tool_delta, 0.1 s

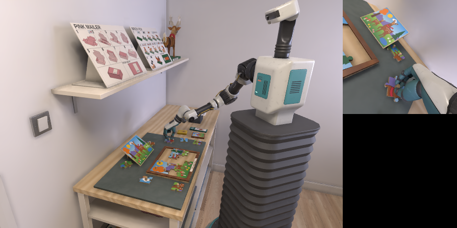R -2 705 1363, 0 100 0, -100 0 -7, 4, tips 15 38 124, 23 58 126, 6 57 125, -9 40 63, -21 39 57. Base. Camera 742, 0 36 93, 100 -1 0

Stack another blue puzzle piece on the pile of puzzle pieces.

R500500494500500500496t501506498i499496499m500497499r500500498l500500497 B500500500
